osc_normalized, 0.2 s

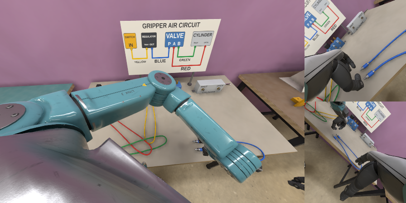R 344 -364 990, 0 1 -100, 76 65 1, 96, tips 15 -12 123, 21 106 124, 4 106 125. L 374 -54 926, -1 0 -100, -84 -54 0, 13, tips 17 -26 106, 17 -65 108, 6 -44 74. Base. Head 34 49. Camera 117 44 1407, 55 37 -75, 56 -83 0

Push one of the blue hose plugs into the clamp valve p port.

[-0.061, -0.039, -0.059, -0.003, 0.006, 0.045, -1.00, 0.000, 0.000, 0.000, 0.000, 0.000, 0.000, 0.000, 0.000, 0.000, -0.023, -0.020, -0.084, 0.003, 0.003, 0.022, 0.83, -0.003, -0.021, -0.011, 0.004, 0.035, -0.016, 0.000, 0.001, -0.007, 0.000, 0.000, 0.000, 0.000, 0.000]
